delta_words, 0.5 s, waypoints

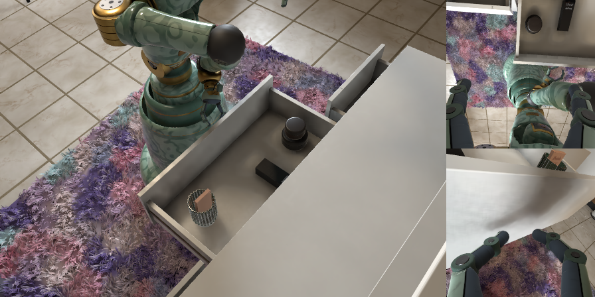R -88 838 691, 6 42 -91, -85 -45 -26, 20, tips 0 -16 96, 0 15 97. L 120 490 749, 1 100 0, -67 1 -75, 83, tips 0 50 96, 0 -49 97. Camera 916, -6 81 58, 100 8 0

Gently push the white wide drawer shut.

R right 4 down 1 near 4 open 1t500500500i500500500 L right 0 tipaway 0
